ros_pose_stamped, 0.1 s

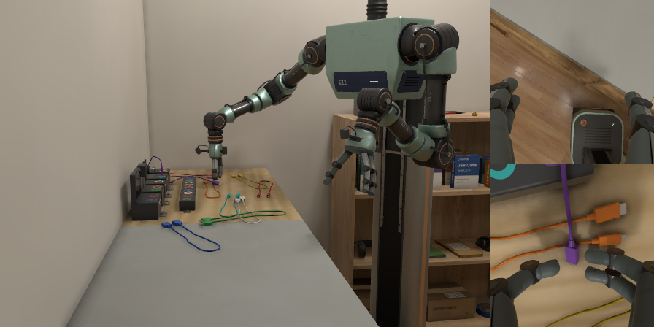R 349 -545 827, -1 0 -100, -61 -79 1, 27, tips 0 -22 129, 12 21 131, -12 21 131. L 416 234 950, 41 0 -91, 0 -100 0, 126, tips 0 75 145, 12 -74 147, -12 -74 147. Base. Camera 1347 1129 1228, -55 -81 -17, -83 56 -1
right_pose: {position: {x: 0.3495, y: -0.5452, z: 0.8268}, orientation: {x: 0.947, y: -0.322, z: -0.005, w: 0.001}}
right_gripper: {position: 0.0266}
right_thumb: {thumb_x: 0.0000, thumb_y: -0.0224, thumb_z: 0.1291}
right_index: {index_x: 0.0115, index_y: 0.0213, index_z: 0.1306}
right_middle: {middle_x: -0.0115, middle_y: 0.0214, middle_z: 0.1307}
left_pose: {position: {x: 0.4159, y: 0.2344, z: 0.9498}, orientation: {x: -0.978, y: 0.000, z: -0.209, w: 0.002}}
left_gripper: {position: 0.1261}
left_thumb: {thumb_x: 0.0000, thumb_y: 0.0751, thumb_z: 0.1454}
left_index: {index_x: 0.0115, index_y: -0.0741, index_z: 0.1465}
left_middle: {middle_x: -0.0115, middle_y: -0.0741, middle_z: 0.1465}
base: {forward: 0.0000, left: 0.0000, turn_left: 0.000}

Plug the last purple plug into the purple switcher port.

right_pose: {position: {x: 0.3569, y: -0.5482, z: 0.8235}, orientation: {x: 0.944, y: -0.322, z: 0.074, w: 0.025}}
right_thumb: {thumb_x: 0.0000, thumb_y: -0.0231, thumb_z: 0.1292}
right_index: {index_x: 0.0115, index_y: 0.0214, index_z: 0.1302}
right_middle: {middle_x: -0.0115, middle_y: 0.0216, middle_z: 0.1306}
left_pose: {position: {x: 0.4153, y: 0.2344, z: 0.9501}, orientation: {x: -0.978, y: 0.000, z: -0.209, w: 0.001}}
base: {forward: -0.0001, left: -0.0001, turn_left: 0.000}
